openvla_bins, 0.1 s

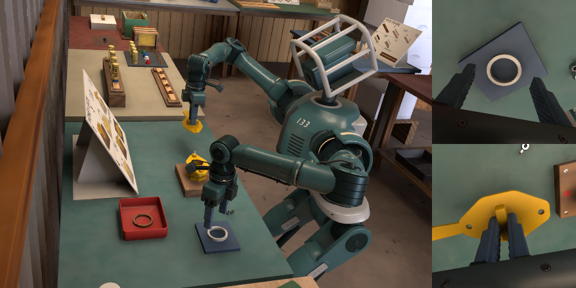R -84 -84 1541, -12 88 47, 27 48 -83, 11. L -1 196 1175, -11 88 46, 49 -36 80, 72. Base. Camera 787, 12 -88 -46

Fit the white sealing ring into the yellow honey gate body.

128 128 128 128 128 128 1 129 128 128 128 128 128 167 128 128 128
